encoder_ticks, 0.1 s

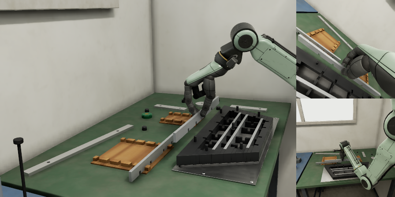R joints -21 11 113 -17 -91 22, 598 149 104, 1 -2 -100, 99 -12 1, 3, tips 20 45 149, 31 68 150, 8 67 150, -14 52 67. Torso joints 726. Base. Camera 426 1174 417, 31 -92 -25, -95 -31 -4
1811,2178,3338,1850,1014,2299,3,20,45,149,31,68,150,8,67,150,-14,52,67,726,0,0,2048

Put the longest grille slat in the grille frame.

1855,2110,3426,1873,999,2252,0,22,64,142,29,60,147,7,58,146,-14,52,67,726,0,0,2048
